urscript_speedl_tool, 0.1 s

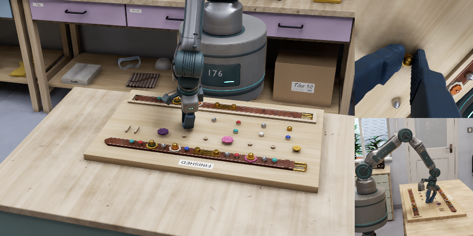R 3 853 1403, -4 95 32, -11 -32 94, 14. Camera 888, -2 51 86, 100 3 0

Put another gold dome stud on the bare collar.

speedl(in_tool([-0.001, 0.001, 0.004, 0.00, 0.00, 0.00]), a=5)
rq_move(219)
